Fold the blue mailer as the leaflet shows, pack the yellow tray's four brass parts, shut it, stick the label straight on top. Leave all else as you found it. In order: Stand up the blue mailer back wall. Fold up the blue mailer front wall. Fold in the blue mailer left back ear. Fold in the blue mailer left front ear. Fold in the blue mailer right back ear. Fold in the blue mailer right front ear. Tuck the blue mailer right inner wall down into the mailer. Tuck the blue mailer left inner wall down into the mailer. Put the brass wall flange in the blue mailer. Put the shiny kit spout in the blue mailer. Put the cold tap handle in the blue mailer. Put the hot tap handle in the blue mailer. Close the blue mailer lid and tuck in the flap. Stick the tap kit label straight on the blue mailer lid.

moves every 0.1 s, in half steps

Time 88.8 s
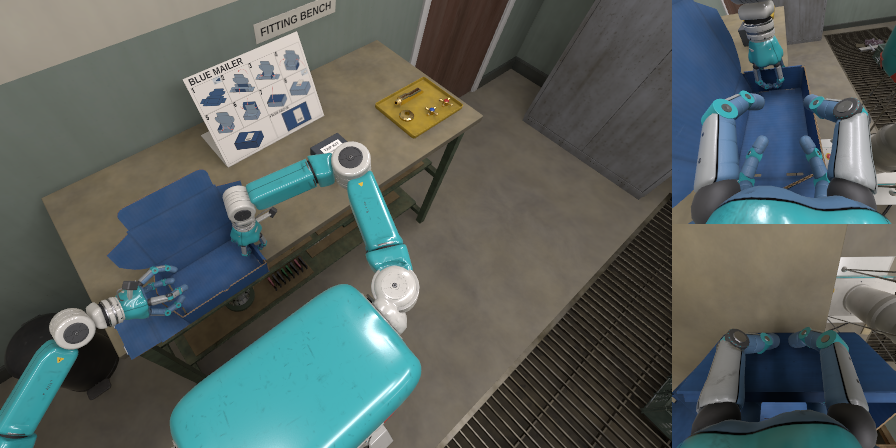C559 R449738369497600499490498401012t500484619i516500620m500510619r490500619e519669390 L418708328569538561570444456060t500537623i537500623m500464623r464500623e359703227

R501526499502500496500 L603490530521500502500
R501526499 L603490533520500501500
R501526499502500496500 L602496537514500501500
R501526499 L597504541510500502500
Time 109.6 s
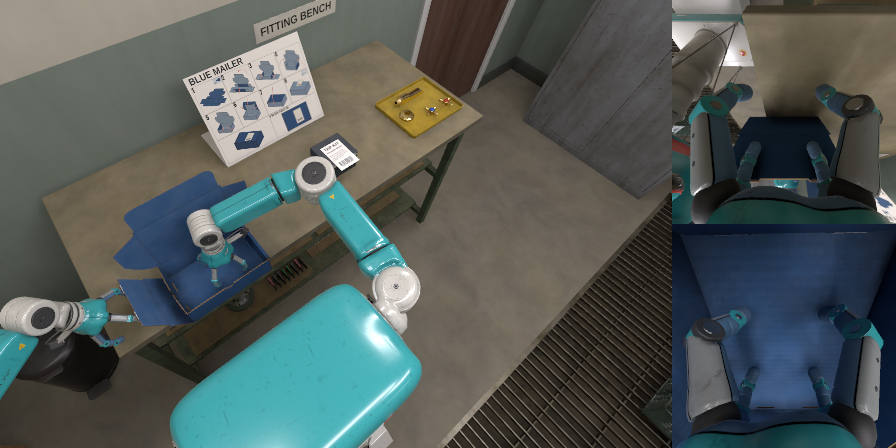C559 R432741354500600500490500400092t500447623i554500622m500553623r447500623e498672381 L382723312532591527405530513089t500551623i551500623m500449623r449500624e357671225

L550460543490498512500t500489499i485500499m500515499r514500499
Ri494500502 L552474545495500507500t500501500i501500500m500499500r498500500
L552486545497500503500i506500500m500493500
L553492546499500501500m500490500
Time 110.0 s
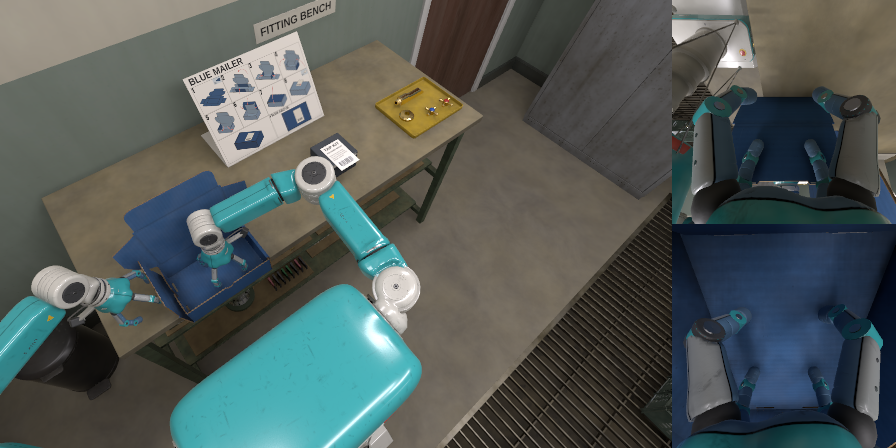C559 R432741354500600500490500400092t500448623i554500623m500553623r447500623e498672381 L393717321526594522404524511080t500548623i546500623m500454624r454500624e358668240

Ri493500503m500499501 L550498543r495500500
L548508540499500501500
Rr501500501 L544516536497500503500m500496500
Rt500499500m500499500 L541524536498500504500
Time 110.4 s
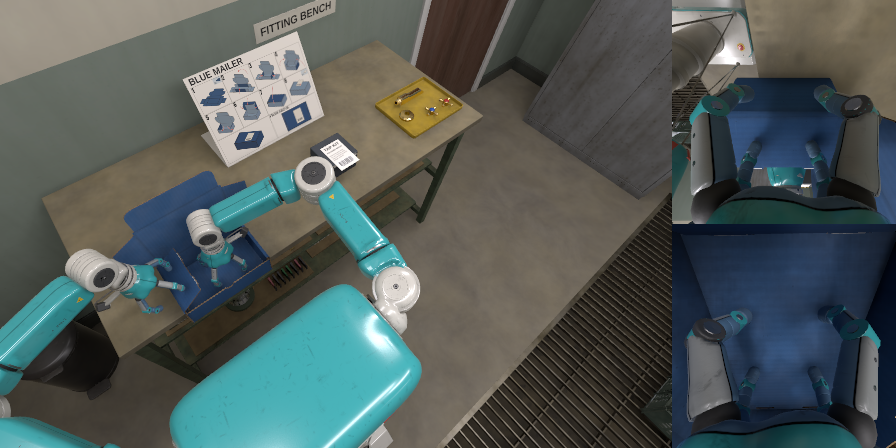C559 R432741354501600500490500400091t500448623i554500623m500553624r447500623e498672381 L404719330524595520403522511086t500550623i549500623m500451623r451500624e361669252

Ri493500502 L535528530497500506500r497500499
Ri492500502 L527530524496500504500m500497499e516502542
L518528516495500507500t500498500i497500500m500503500r503500500
Ri492500501 L503526506492500510500t500493500i490500500m500511500r510500500
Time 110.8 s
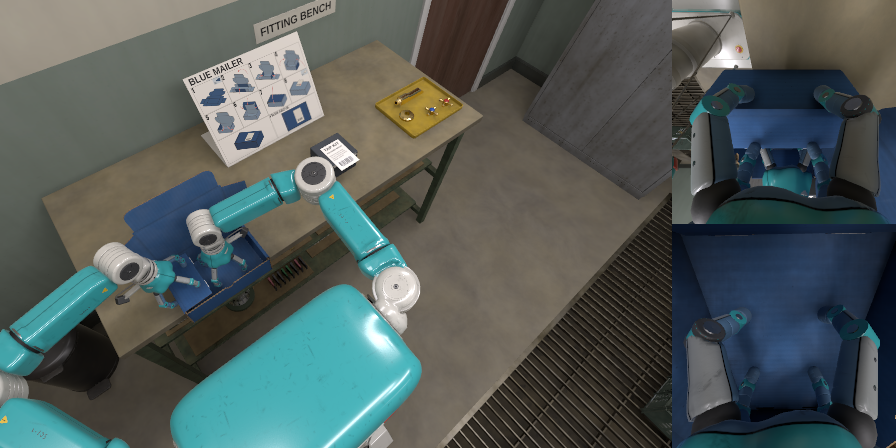C559 R432741354501600500490500400092t500447623i554500623m500552623r447500623e498672381 L409726335520597517402518510086t500549623i548500623m500450623r450500623e364669261

L496524498491500511500t500487499i481500498m500520499r519500499
Ri492500501 L494524500491500511500t500481497i472500494m500528495r528500495
L496522504491500511500t500484496i476500494
L497518506491500511500t500488498i481500496m500513497r513500497
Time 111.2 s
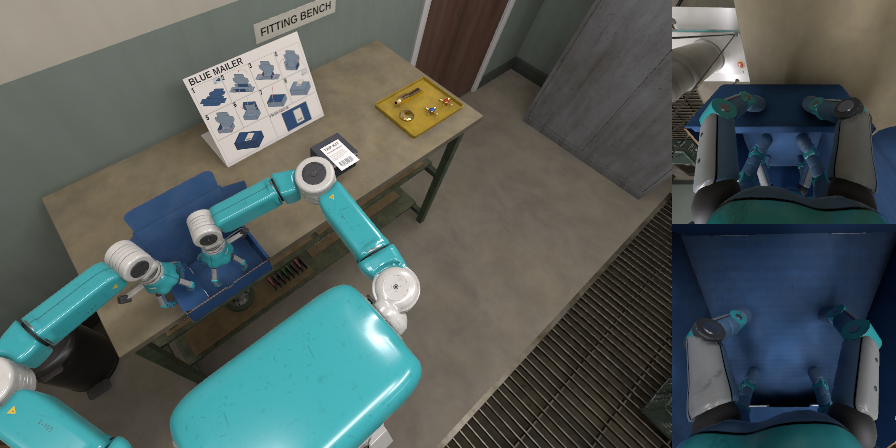C559 R432741354500600500490500400092t500447623i554500623m500553623r447500623e498672381 L408730334513599511401512509050t500535622i535500621m500471620r471500621e366669265

Ri491500502 L500516508492500510500t500497500i493500499m500500501r501500500
L501516507492500510500t500505501i504500501m500491502r492500502
L500516508492500510500t500504501i504500501m500493502r493500502
L497514506493500507500t500504501i504500501m500494501r494500502
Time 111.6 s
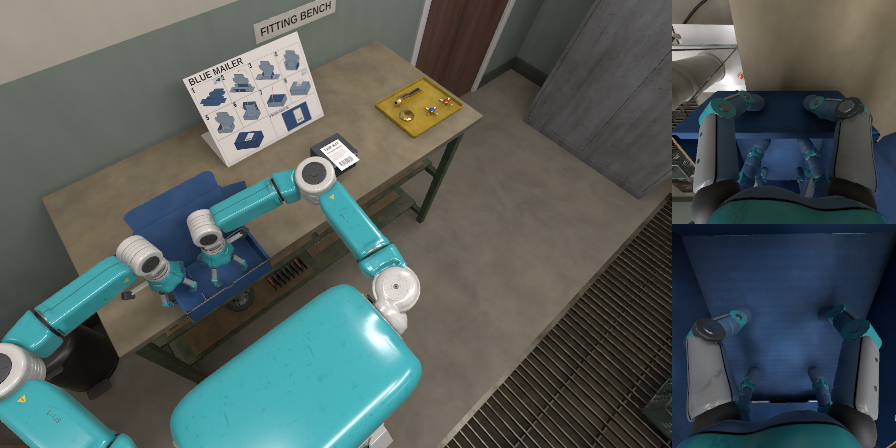C559 R432741354500600500490500400092t500447623i554500623m500552623r447500623e498672381 L407733335504600504400504509056t500537622i537500622m500467622r468500621e369669270

Ri490500502 L494510503493500507500t500501501i500500501m500499502r498500502
L494510500493500507500t500496500i493500500m500505500r505500500
L494508497494498505500t500494499i491500499m500508499r509500499
Rr502500500 L494508497m500508498
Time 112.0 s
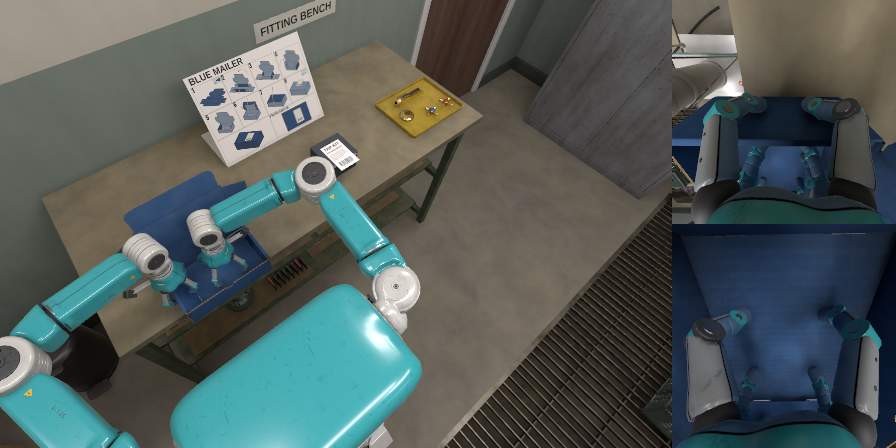C559 R432741354500600500490500400092t500447623i554500623m500552623r447500623e498672381 L406735334500600500400500508050t500533622i532500622m500470622r469500622e371669272

Rm500500499 L494506497
L494504497t500498500i496500499m500505499r506500498
L494502497501500499500t500498500i495500499m500505499r506500498
Ri489500501m500501500r503500501 L494500497504500496500t500497500i495500499m500506499r507500498
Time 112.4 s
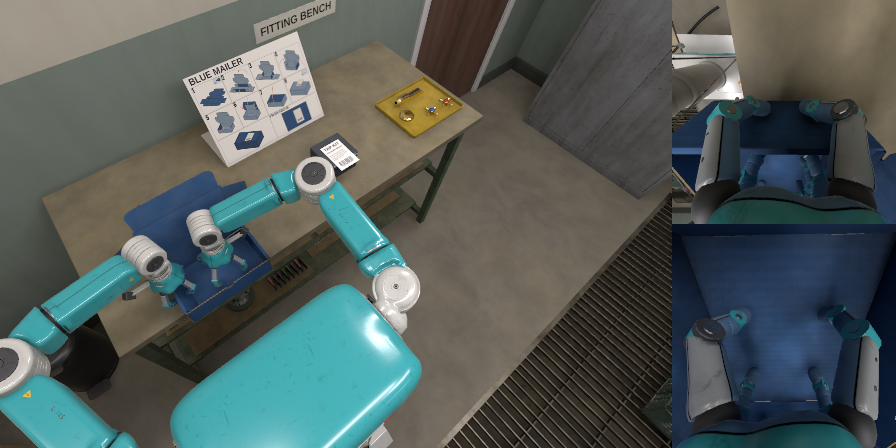C559 R432741354501600500490500400092t500447623i553500623m500552622r446500622e498672381 L405736334501600501400501508044t500531622i528500621m500474621r473500621e370670272

R501524499 L494498497506500495500t500497499i495500499m500506498r507500498
Rm500500501 L496498498505500493500t500497499i495500499m500507498r507500498
L496496498506500492500t500491498i489500497m500513496r513500496
Ri489500502 L494494497506500492500t500491498i488500496m500514496r514500495
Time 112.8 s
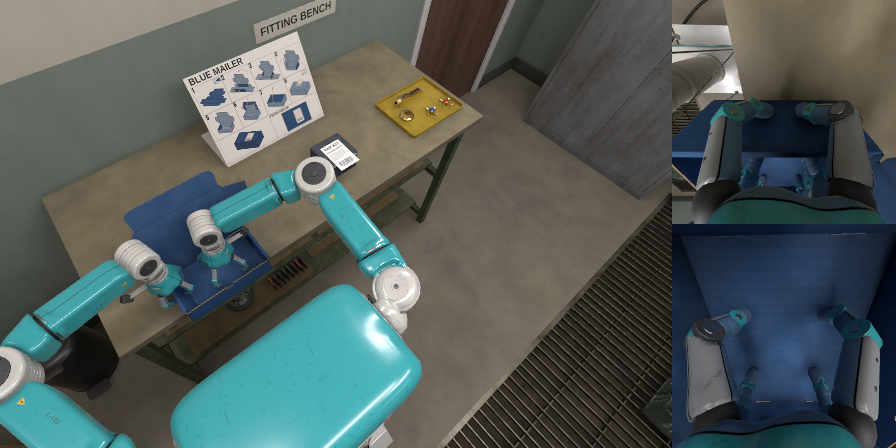C559 R432741354501600500490500400092t500447623i553500623m500553623r446500623e498672381 L405735334506600505401506508033t500525621i524500621m500478621r478500621e368671268

L493492495506500495500t500492498i487500496m500514495r514500495
Rr504500501 L492490497504500496500i487500495m500514494r515500494
L492488497t500493498i486500494m500516493r516500493
Ri488500502r504500502 L490488495t500492497i485500493m500516492
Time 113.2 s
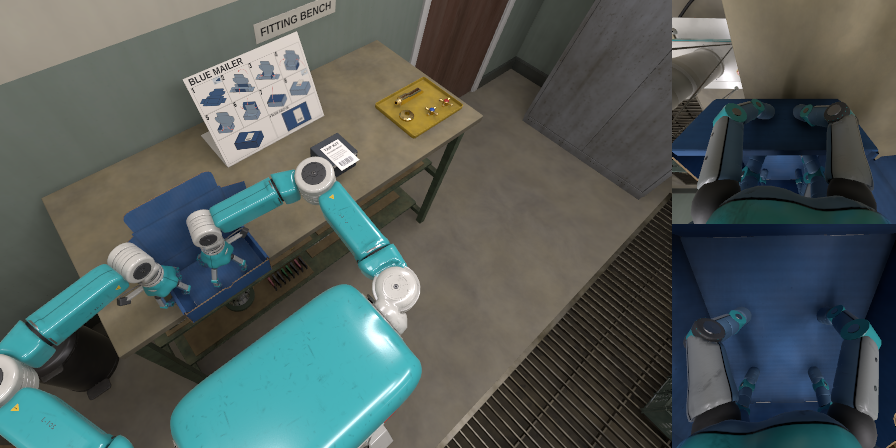C559 R432741354501600500490500400092t500447623i552500623m500553623r447500623e498672381 L405734333509599508401508509030t500523621i523500621m500480621r480500621e366671265

Ri489500502 L492490497500500500500i484500493m500516492r517500492
L496492498t500491496i483500492m500517491r517500491
Ri492500502r505500501 Lt500491495i482500491m500518490r518500490
Lt500490495i481500490m500519490r519500490
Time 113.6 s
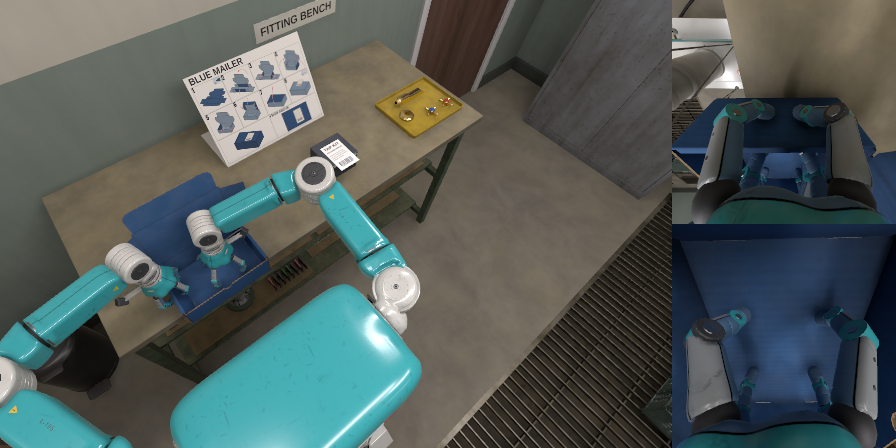C559 R432741354500600500490500400092t500447623i550500623m500552623r446500623e498672381 L404734333509599508401509509028t500522621i522500621m500480621r481500620e366671265

Ri493500502r506500501 Lt500489494i480500489m500520489r520500489
Lt500488494i479500488m500521488
Ri494500502 Li478500488r521500488
Lt500487493i477500487m500522487r522500487
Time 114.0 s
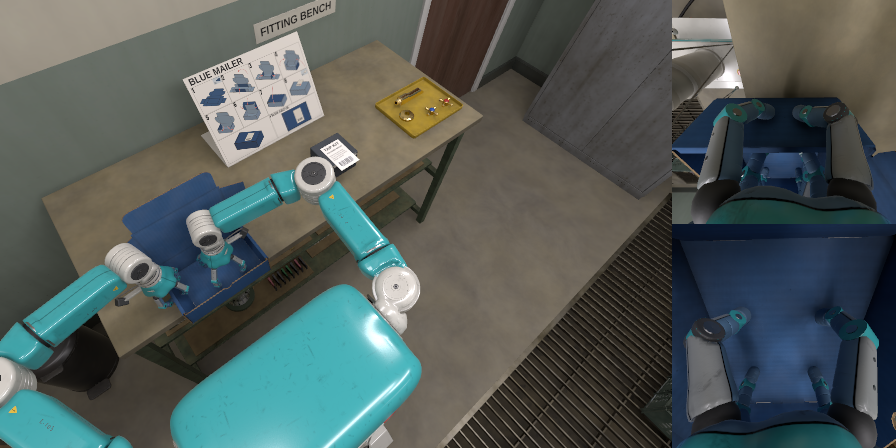C559 R432741354500600500490500400092t500447623i550500623m500552623r447500623e498672381 L404734333509599508401509509028t500522621i522500621m500481620r481500620e366671265

Ri495500502r506500500 Lt500486493i475500486m500523486r523500486
L499494501t500485492i474500485m500524485r524500485
Ri496500502 L500492500
hold
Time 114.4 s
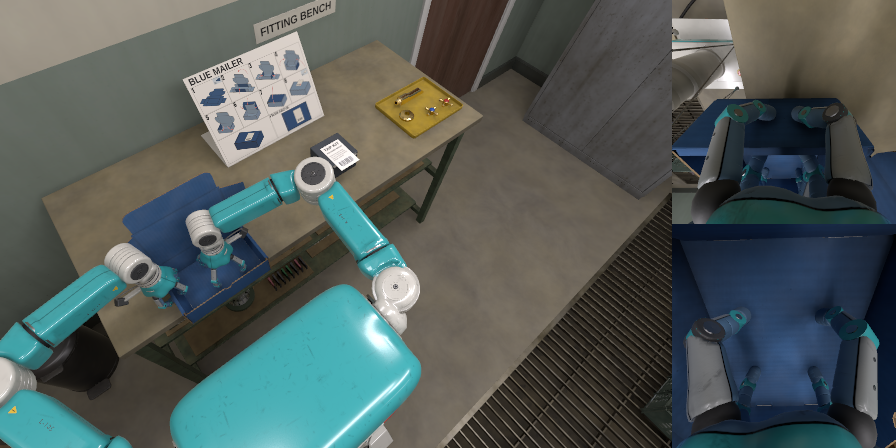C559 R432741354501600500490500400092t500447623i551500623m500552623r449500623e498672380 L404734332509599508401509509020t500520620i520500621m500487618r487500618e366671265

Ri496500502 L501488501
Ri497500502r503500501 L503486503m500516489r516500489
Lm500511493r511500493
Ri497500502r502500501
hold
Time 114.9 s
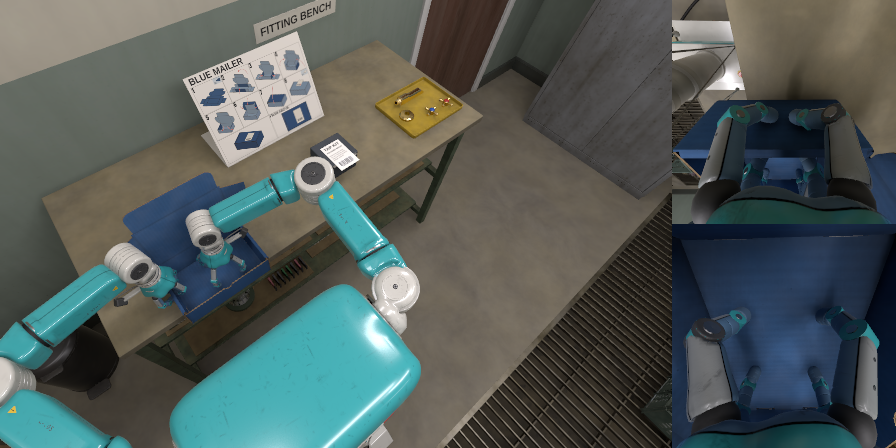C559 R432741354501600500490500400092t500447623i551500623m500552623r449500623e498672381 L404733332509599507401508509013t500517618i517500620m500491616r491500616e366670265

Ri498500502r501500501 Lr512500492
L504488504t500491495m500512492
Rr500500501
hold
Ri499500501r499500501 L503494503t500494497i483501490m501508495r508501495
L501500501500500500500t500496498i486501492m501505497r505501497
Rr498500501 L500504500499500501500t500498498i489501493m501503498r503501498
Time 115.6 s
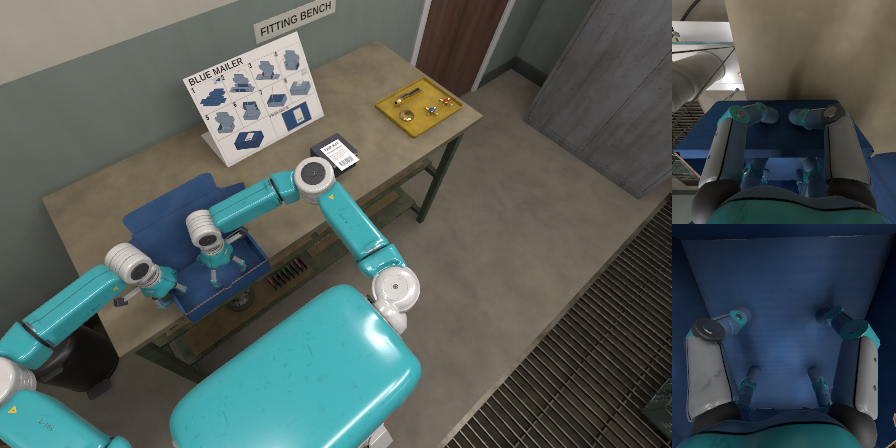C559 R432741354500600500490500400092t500447623i551500623m500552623r449500623e498672380 L404734332508599507401507509013t500517619i517500619m500490617r490500617e366670265

Ri500500502 L500506500t500499499i490501495m501502499r502501499
Rr498500501 L501508501497498503500i492501496m501501500r501501500
Ri501500502 L501512501497498503500t500500501i493501497m501500500r501501500
Rr497500501 L501514501497500503500i494501497m501500500r500501500
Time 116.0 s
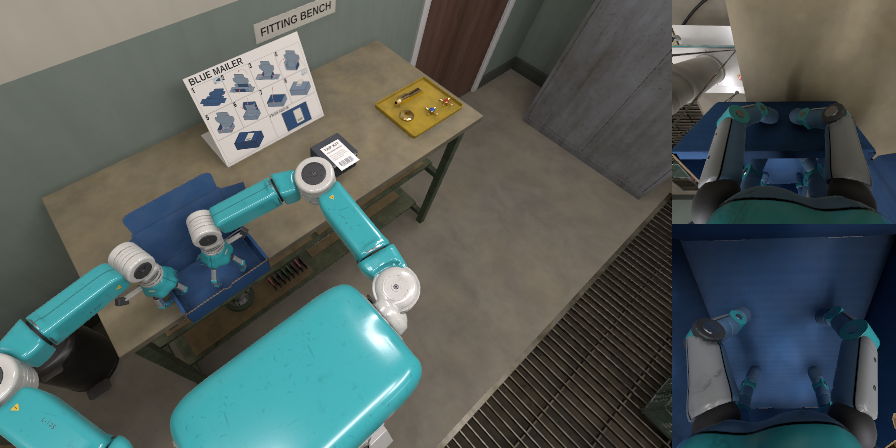C559 R432741354500600500490500400092t500447623i551500623m500552623r449500623e498672381 L404734332506600506401506509015t500518619i517500619m500489617r490500617e367670266

Ri502500502 L500516500497500503500i495501498m501500500r500501500
L501516501497500503500i496501499m501500500r500501500
Ri503500502 L501516501497498503500t500500499i497501499m501500500r501501499
Rr496500501 Li497501499m501500500r501501499
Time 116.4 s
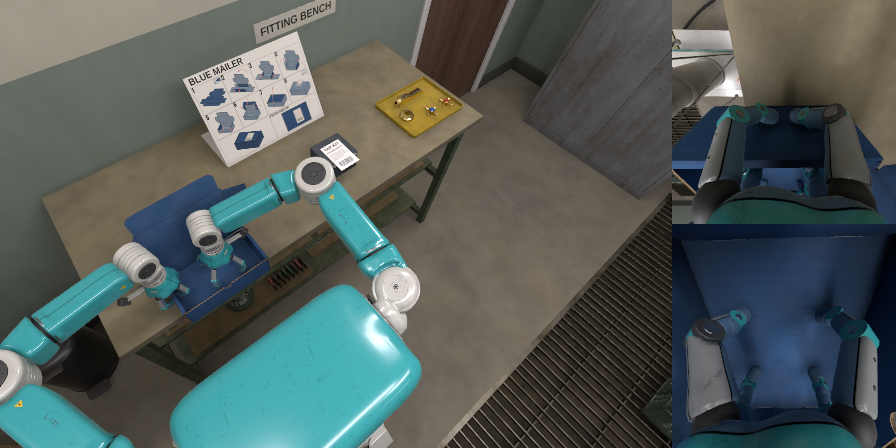C559 R432741354500600500490500400092t500447623i551500623m500552623r449500624e498672381 L404737332503600504400503508016t500518619i517500618m500488617r489500617e367671267

Rr496500500 Lt500494499i491501498m501506499r506501499
Ri504500501r495500500 Li492501498r506501499
Lt500495499i492501498m501506498r506501499
Li492501498r506501498
R504524502i505500501r494500500 L503504500497500503500t500498499i496501499m500503499r503501499
R504522502e501502501 L501498499493500507500t500500499i500500499m500499500r500500499
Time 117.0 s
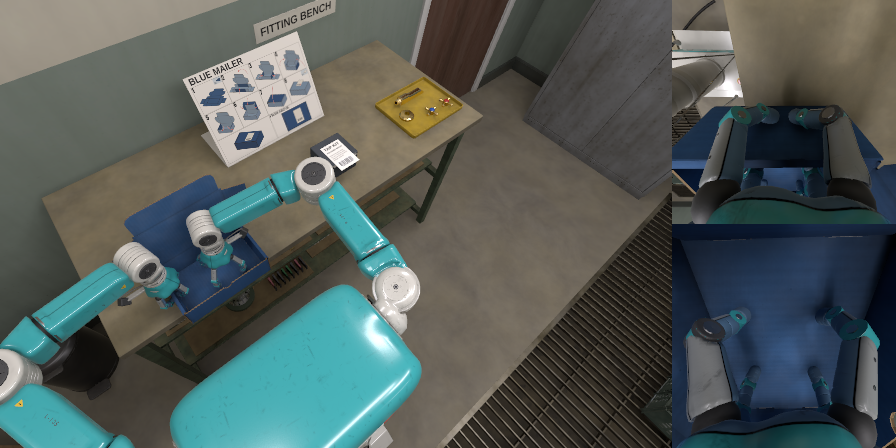C559 R432741354500600500490500400092t500447623i551500623m500552623r449500623e498672381 L404736332503600504400503508014t500516620i516500620m500489618r490500618e368671268

Ri505500501e501504501 L503494497t500502500i502500500m500498500r498500500
Ri506500501r493500500 L503492497497500503500t500503500i503500500m500497500r497500500
L501490499t500503500i504500500m500496500r496500500
Rr492500500 L500490500t500510501i511500501m500486502r486500502
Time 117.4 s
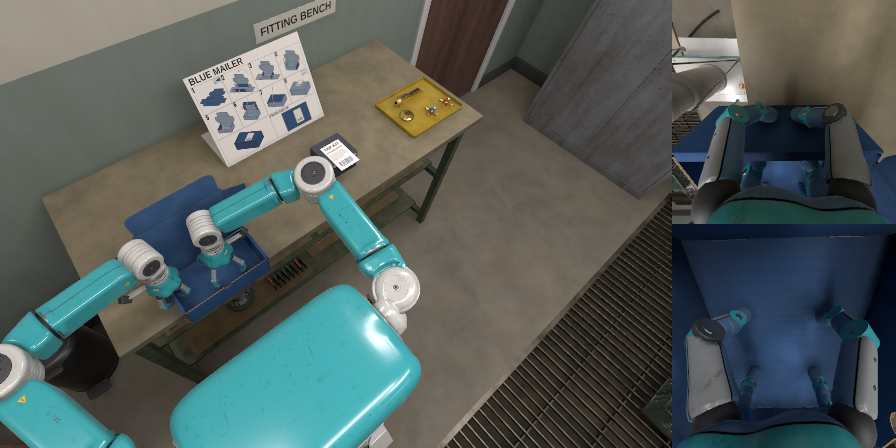C559 R432741354500600500490500400092t500447623i551500623m500552623r449500623e498671380 L404735331500600500400500509020t500520620i519500620m500486619r486500619e369669269

Ri507500501 L500478500t500518503i518500503m500477504r477500504
L501456499i516500503m500479504r479500504
Rr492500499 L500434497t500510502i511500502m500486502r486500502
Ri508500501 L500420494499498499500i506500501m500493501r493500501
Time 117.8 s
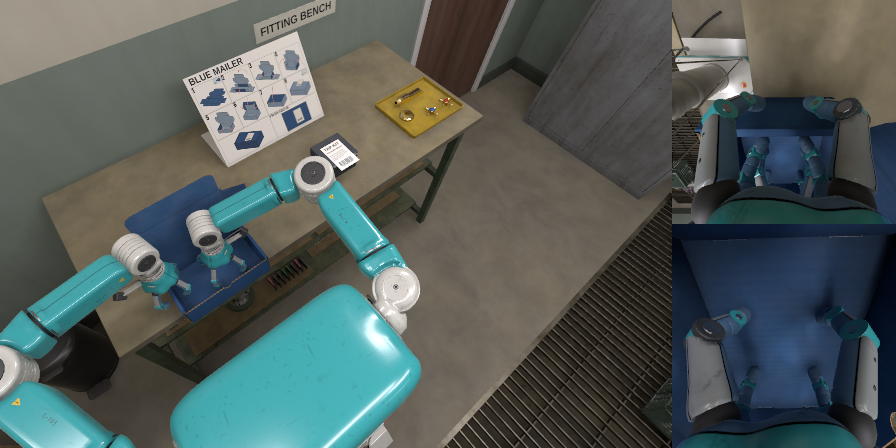C559 R432741354500600500490500400092t500447623i551500623m500552623r447500623e498671380 L404726331500600501400500508059t500537623i536500623m500464623r464500623e369665268

L480428478502490490500t500502500m500496500r496500500
Ri508500501 L450450454507480478500
Rr502500500 L425468436510472469500t500501500
Ri509500501r505500501 L418476431510470466500
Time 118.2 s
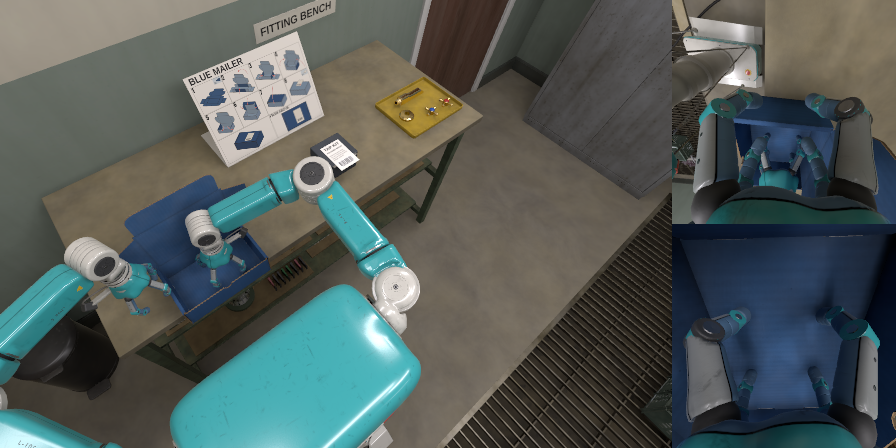C559 R432741354501600500490500400092t500447623i552500623m500553623r442500622e497671380 L395715322513599506401514495065t500539623i539500623m500461623r461500623e362662252

Rr506500501 L417478438513468464500
Rr506500501 L412480450513464461500e484512387
Rr507500501 L416486490512464460500
Rr507500501 L427492542509466462500
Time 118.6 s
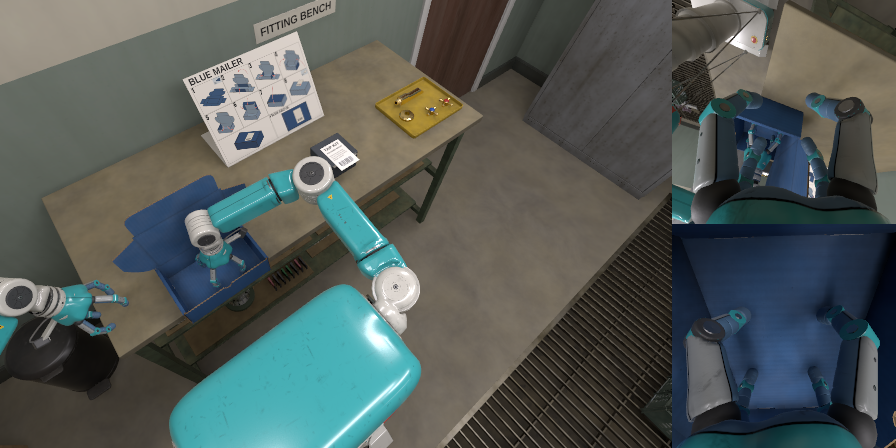C559 R431741354501600500490500400092t500447623i552500623m500553623r444500623e497671380 L377710313537590522413542474066t500539623i539500623m500461623r461500623e358665230

Rt500503500i497500501m500495500 L437500579507468466500
Rt500501500i503500500m500501500r504500500 L443502592508472471500
Rt500499500m500501500r505500500 L450502594507472472500
Rt500499500m500502500 L456502594507472472500
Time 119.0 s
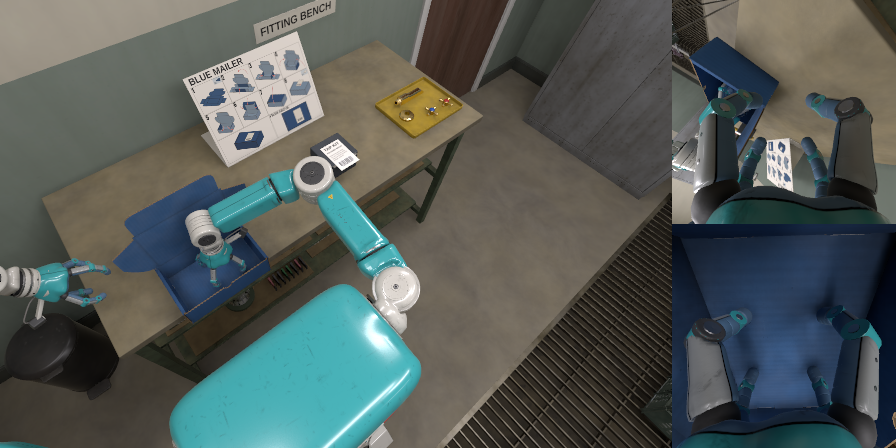C559 R432741354500600500490500400090t500448623i552500623m500551623r445500623e498671380 L365711332550578537433562459066t500539623i539500623m500461623r461500623e358673243

Rr505500501 L475504582505478479500
L501504564505486487500
Rt500498500m500503500 L525502548503492494500
Ri503500501 L538504536
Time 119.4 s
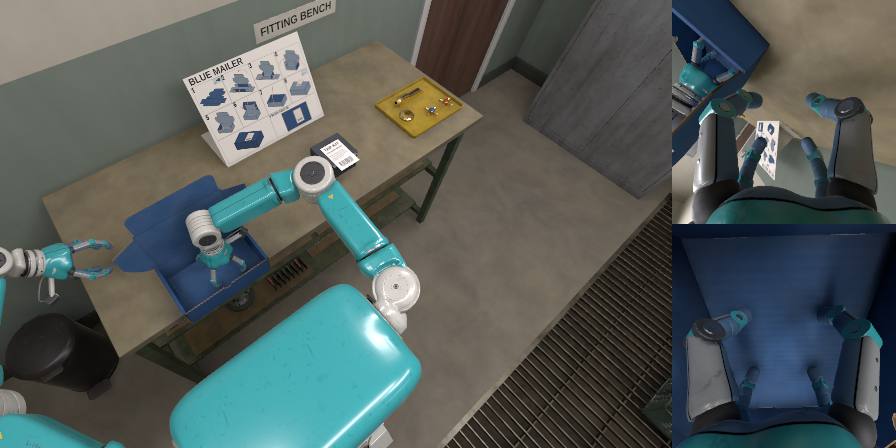C559 R432741354500600500490500400090t500448623i553500622m500551623r447500623e498671380 L364712347554571545446571455066t500539623i539500623m500461623r461500623e361677255

L543506529500498500500
Rm500503500r505500500 L544506528
L543506520
Ri503500502r505500501 L542504508
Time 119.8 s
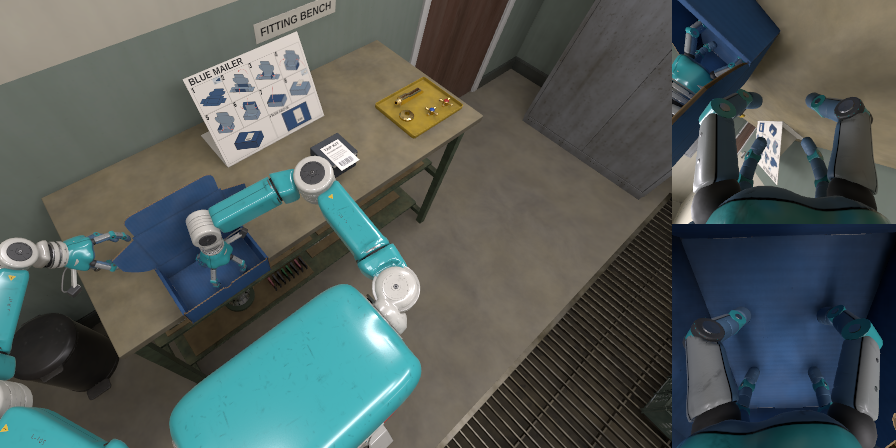C559 R432741354500600500490500400093t500447623i553500622m500553623r447500623e498671380 L373713352554571546446571454066t500539623i539500623m500461623r461500623e362677258

L537502488
Rt500499501 L531500469
Rt500500501m500500501 L533500465i501500500
Rt500501500i504500502m500499500 L541498471
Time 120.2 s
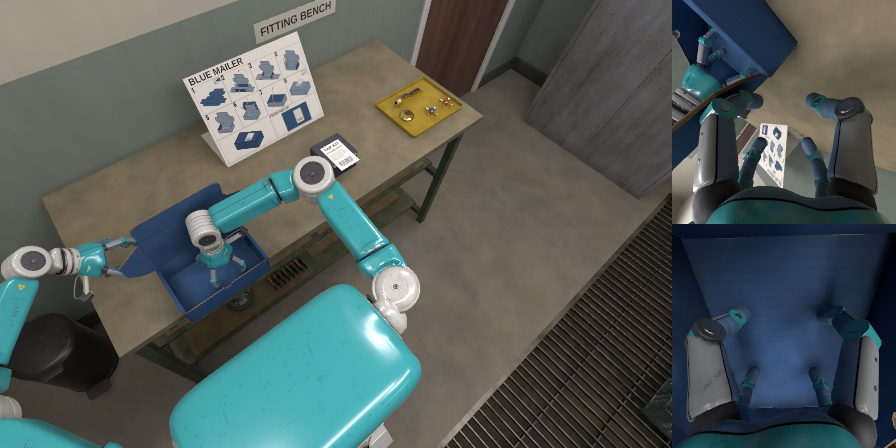C559 R432741354500600500490500400095t500446624i552500623m500554623r447500623e498671380 L380714348554571546446571454066t500539623i537500623m500461623r461500623e360677251

L547498484
Rm500498500 L551496497i505500500
Rm500499500 L542496505i506500500
L528496507500500500500i508500501
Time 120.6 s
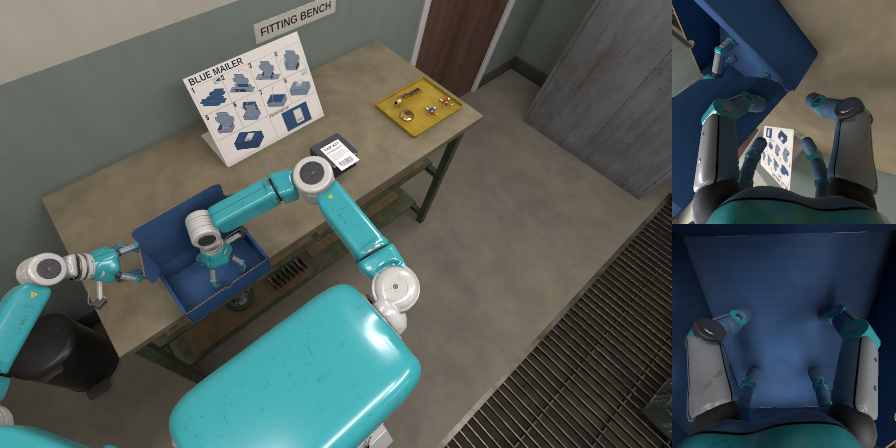C559 R431741354501600500491500400092t500447623i554500623m500553623r449500623e498671380 L389714345554571546446571454066t500539623i534500622m500461623r461500623e359675249

L517496506i509500501
Ri501500501 Li510500501
Ri500500501r501500501 L494494500i511500502
L468494489i511500502
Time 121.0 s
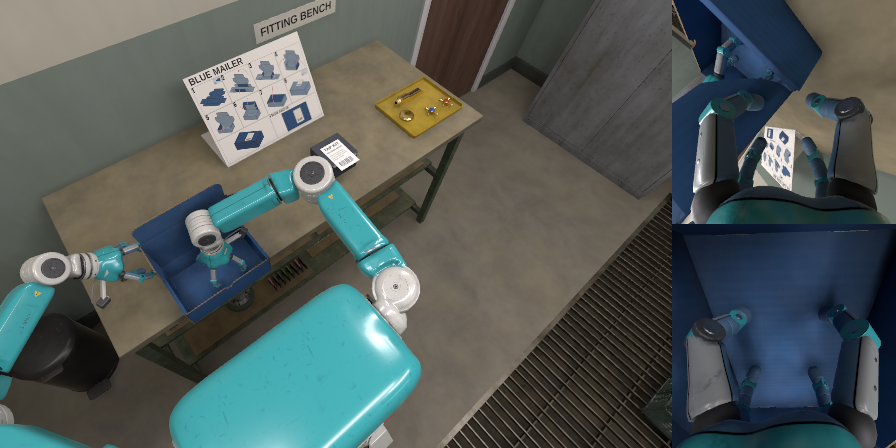C559 R432741354501600500491500400092t500447623i555500623m500553623r449500623e498671380 L390714346554571546446571454066t500539623i538500622m500461623r461500623e359675249

Ri500500501 L443488470i509500501
Ri500500501r501500500 L429480448
L432476443i499500500
Ri499500501r500500501 L444480451i495500500
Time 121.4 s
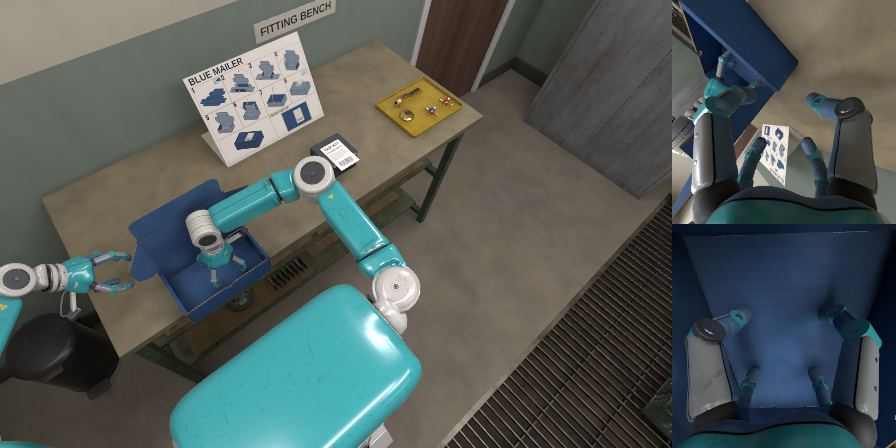C559 R432741354500600500491500400092t500447623i554500623m500553623r449500623e498671380 L376711336554571546446571454066t500539623i546500624m500461623r461500623e358674240

Rr500500501 L467486470i494500500
L486494488
Ri499500501
hold
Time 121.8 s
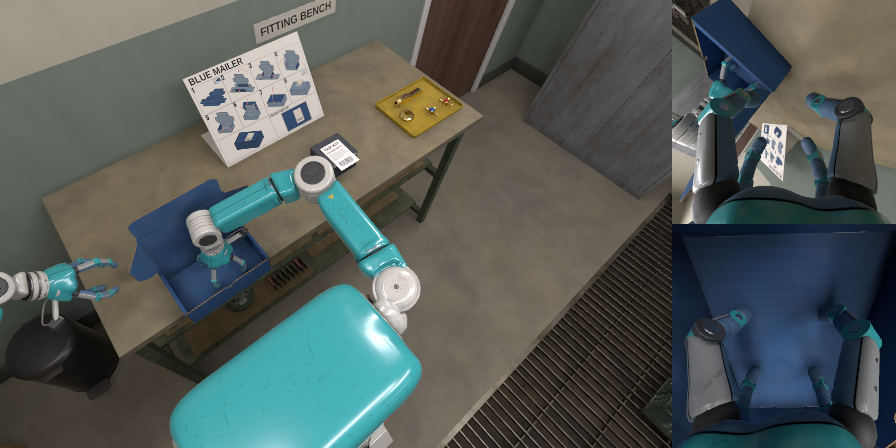C559 R432741354500600500491500400092t500447623i554500623m500553623r448500623e498671380 L372709332554571546446571454066t500539623i541500624m500461623r461500623e357674236

Rr500500501 L501498501
Ri498500502
Rr499500501
hold
Rr499500500 L501500501
hold
Rr499500500
Ri498500502
R504518502t500495500i503500502m500505500r493500501
R504506502t500490500i510500501m500512500r486500500
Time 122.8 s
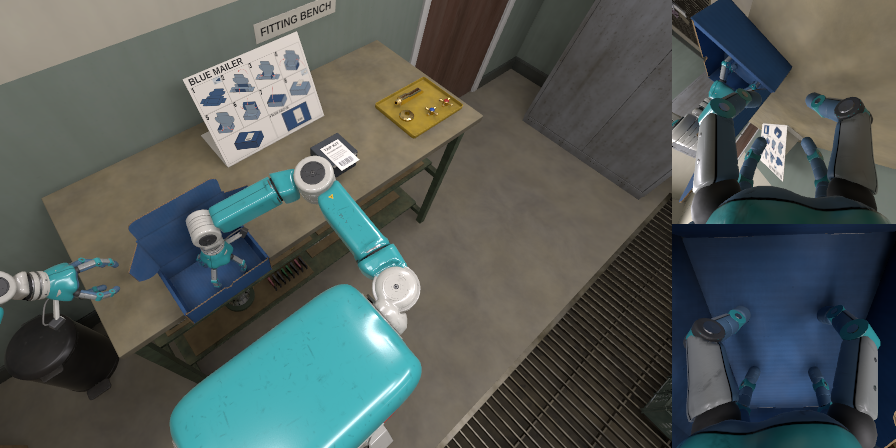C559 R432741354501600500490500400097t500445623i553500624m500555623r446500623e498671380 L372709332554571546446571454066t500539623i540500624m500461623r461500623e357674237

R506494503501500501500i512500501m500510500r485500500
R511486512511500501500i514500500m500505500r490500499
R516478521521500500500i507500499r499500500
R519478526524498500500i500500499r503500500
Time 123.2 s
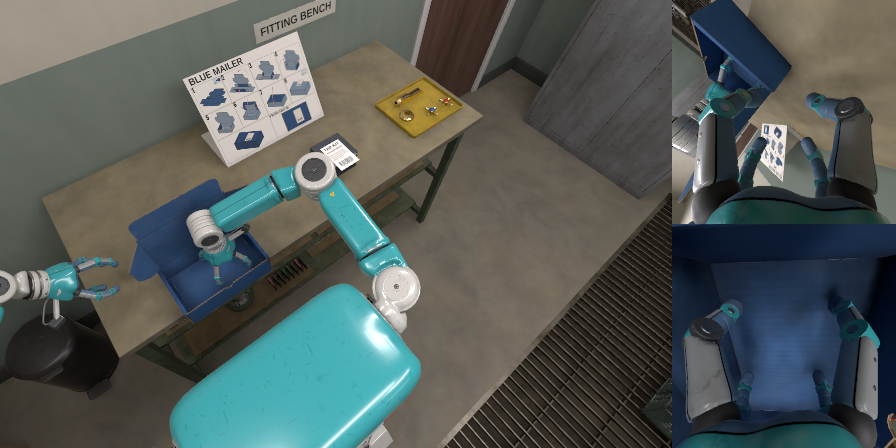C559 R434738358502599510491510401112t500438623i566500624m500563623r434500623e499668380 L372709332554571546446571454066t500539623i540500624m500461623r461500623e357674237

R518486529518498499500i497500499
R515492532511500501500
R515496532 L500494494500502503500
R521498532 L497484476497510511500
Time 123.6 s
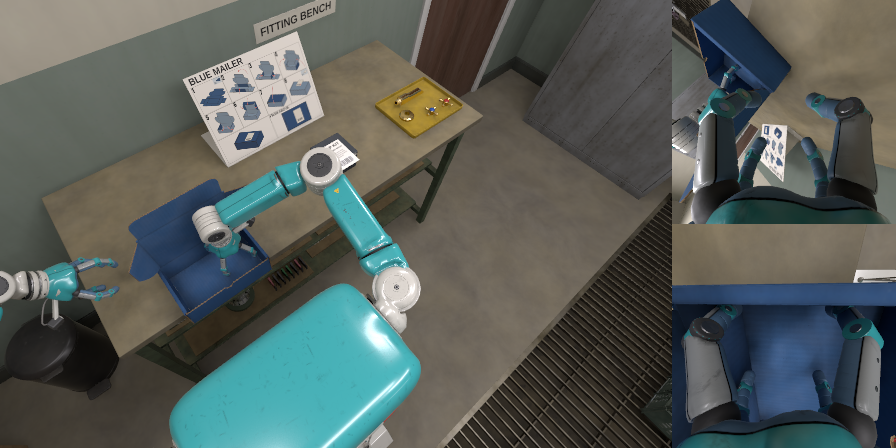C559 R438737365501599517491517402112t500437623i562500623m500563623r437500623e502665382 L372708331553572545444570455066t500539623i540500624m500461623r461500623e357673236

R531498537 L491474457493520520500
R539498543 L487468444492524527500
R544498549 L490466439492528529500t500505500i504500500m500495500r495500500
R551498556e556494522 L503462438490530531500t500507500i506500500m500493500r493500500
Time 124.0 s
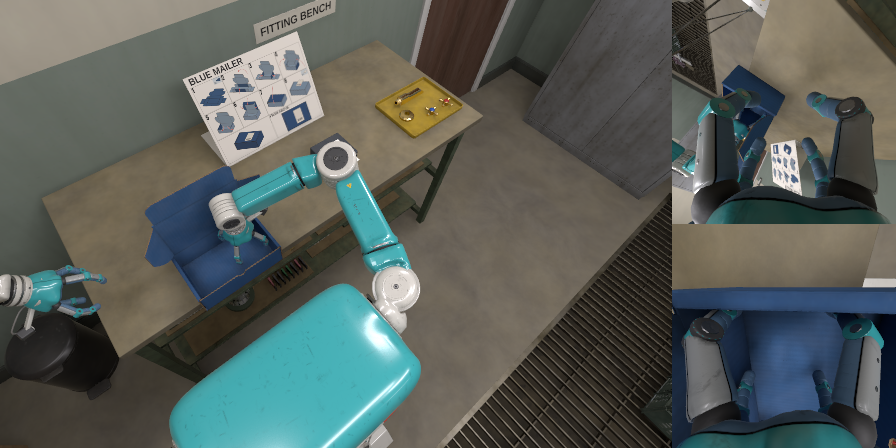C559 R445737373501599517491517402112t500438623i562500623m500563623r437500623e511665387 L369703321547582533427557462068t500540623i541500624m500460623r460500623e358667232

R557498562e563492521 L520460444490530531500
R558498564e567496520 L540464458490526528500
R558498564e564500517 L557468473492522524500
R558498564500502500500e560498513 L567472485495520521500t500501500
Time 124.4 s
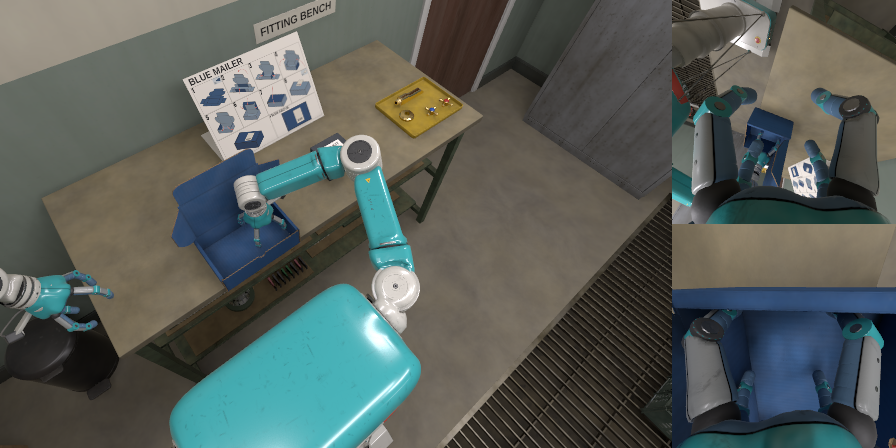C559 R458737389501599517491517402112t500438623i562500623m500563623r437500623e525664391 L378695311532593518410536476079t500546623i546500624m500454623r454500623e360660230

R559498562 L571474489495518518500
R559498562 L571474489494518517500
R558496564 L571474489495518518500
R559498565 L571476489496518517500
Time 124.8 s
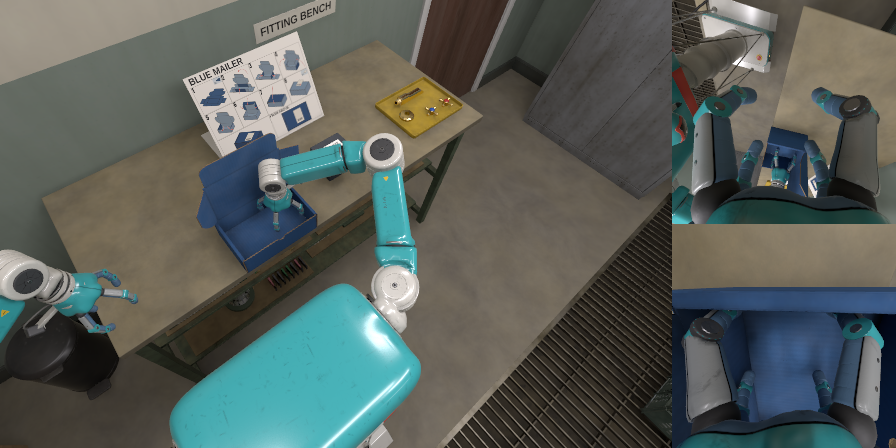C559 R471737403501599516490516402112t500438623i562500623m500563623r437500623e539664393 L394690309521597510403522488080t500547623i546500624m500454623r454500623e361654235

R557496562 L571476489495518515500
R550498555 L571474489495518515500e521464538
R543498547 L571474489495518518500
R538498541501502499500e527498497 L571474489495516518500
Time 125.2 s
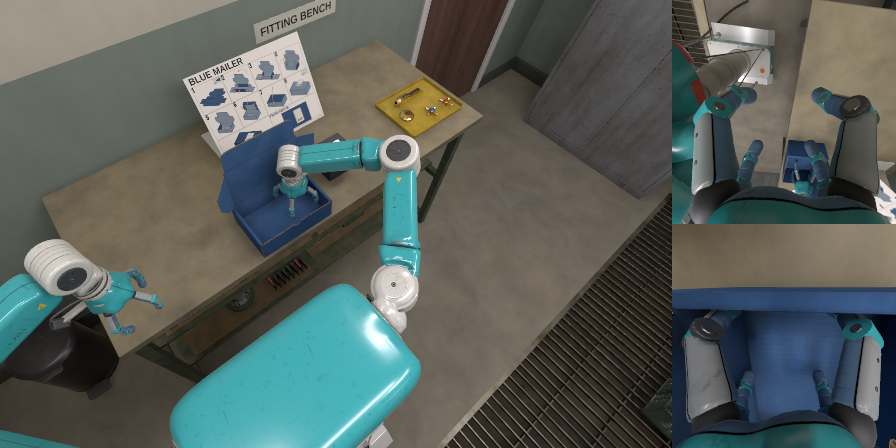C559 R481737415502599516490516402112t500438623i562500623m500563623r437500623e549665393 L409685307510599504400510500080t500547623i546500624m500454623r454500623e366647243

R532496536e521496497 L570476491495516515500
R530496533e521498497 L563480492497516514500
R524496524499500501500t500504500i495500500m500496500r505500500e521500497 L551482491497512511500
R509490495494500505500t500511500i488500500m500489500r512500500 L530488494498506507500
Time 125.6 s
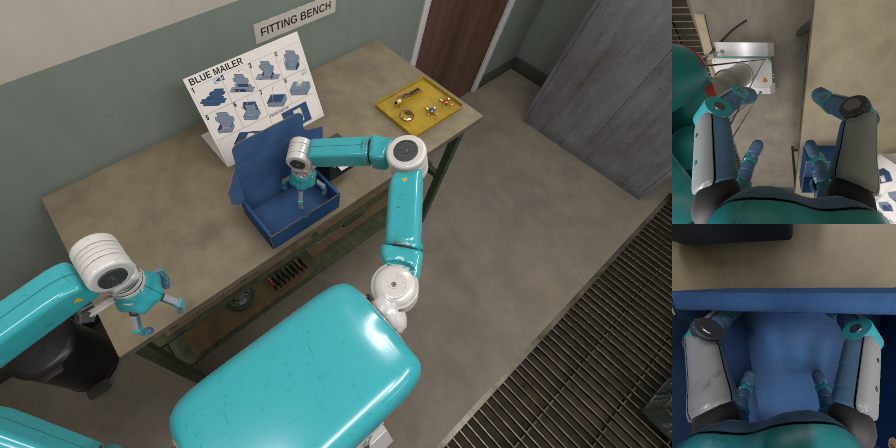C559 R486737421502599516490516402110t500438623i561500623m500562623r438500623e553665392 L420682306501600501400501509080t500547623i546500624m500454623r454500623e372640252

R493478463488498508500i488500500m500489500r512500500
R486454446485498508500t500508500i489500500m500489500r511500500
R488430448484498506500t500505500i495500500m500496500r505500500
R495412464486500499500t500504500i497500500m500496500r504500500
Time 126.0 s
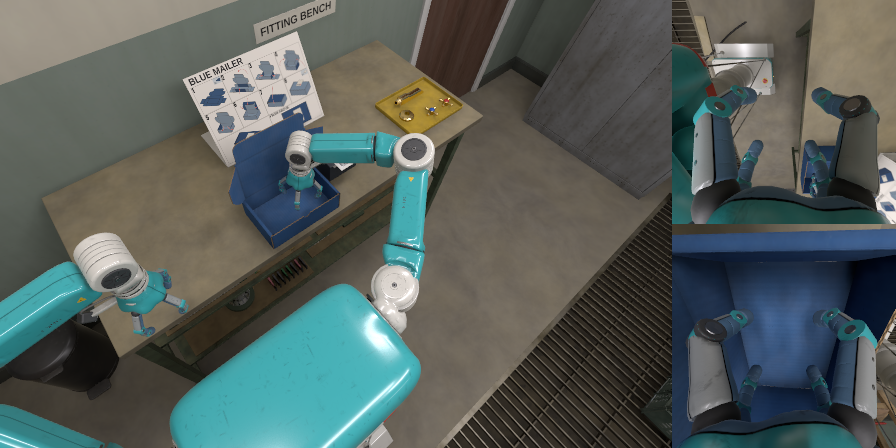C559 R484726411496600505490504401086t500450623i548500623m500550623r451500623e556662391 L421682305500600500401500510080t500547623i546500624m500454623r454500623e372640253

R501404475490500495500t500499500i491500499m500491499r509500499
R509412462492500494500t500511499i475500495m500474495r526500495e506460486
R517424441t500499500i499500500m500499500r501500500
R524442422497500497500t500501500i508500501m500507501r492500501
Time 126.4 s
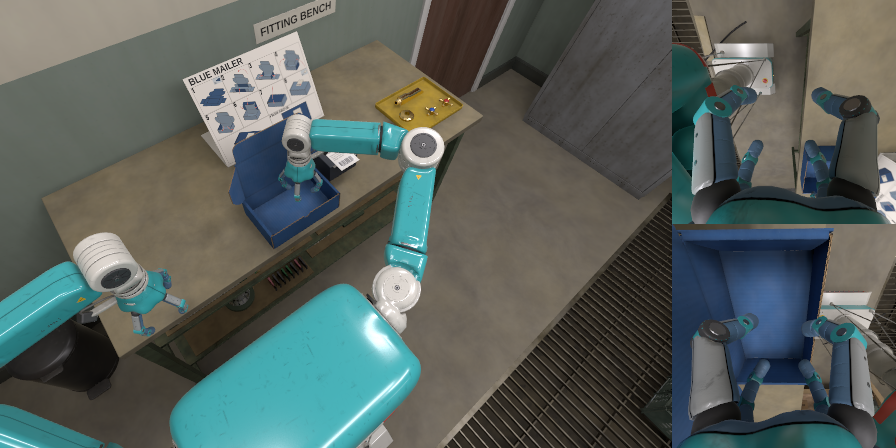C559 R486709401500600501490500401070t500454623i537500622m500538622r463500622e558654388 L421682305500600500400500510080t500547623i546500624m500454623r454500623e372640253

R528456412
R528462409
R527462408i503500500
R527462408
